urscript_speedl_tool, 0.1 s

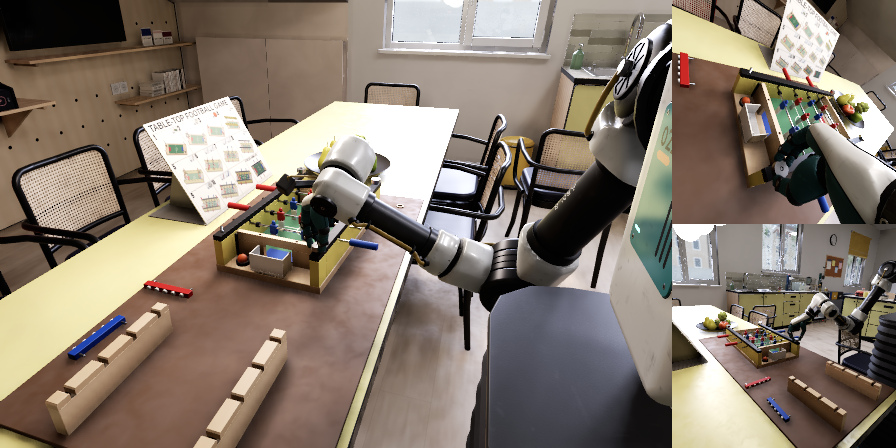R -35 419 754, 0 100 0, -42 0 91, 16, tips 13 31 124, 25 61 125, 6 63 125, -10 41 61, -21 39 56. Base. Camera 1286, 0 45 90, 100 0 0

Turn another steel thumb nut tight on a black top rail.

speedl(in_tool([0.000, 0.000, 0.000, 0.03, 0.01, 0.85]), a=5)
rq_move(255)
set_thumb([0.000, -0.009, 0.012])
set_index([0.001, 0.010, 0.008])
set_middle([0.000, 0.000, 0.000])
set_ring([0.000, 0.000, 0.000])
set_little([-0.004, 0.000, -0.013])
set_base([0.000, 0.000, 0.00])
